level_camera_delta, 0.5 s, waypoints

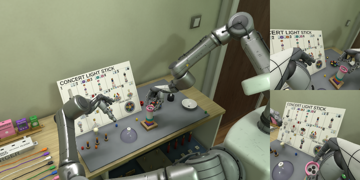R 106 842 1009, -36 87 -34, -68 1 73, 22, tips 14 24 134, 17 75 135, 7 48 68, -11 47 60. L -82 770 892, 69 71 16, 22 1 -98, 104, tips 9 10 133, 25 -112 135, 6 -113 135, -11 -113 131. Base. Camera 986, 2 59 81, 100 -3 0

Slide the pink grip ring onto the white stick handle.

R500550500500500500484t501517497i502483496m500500500r500500500 L500500501500500500500m500500500 B500500500
